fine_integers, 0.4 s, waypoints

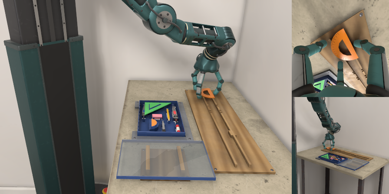R 258 459 19, 0 0 -100, 95 -32 0, 81, tips 0 -49 152, 42 24 153, -42 24 152. Base. Camera 722 -433 427, -60 69 -41, 75 66 2
25769,45914,1869,-25518,-18316,56,8075,0,-4873,15247,4213,2432,15266,-4213,2432,15204,0,0,0

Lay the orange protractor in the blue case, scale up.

25771,45911,1841,-25511,-18305,28,7139,0,-4374,15247,3815,2133,15266,-3815,2233,15204,-2,0,0
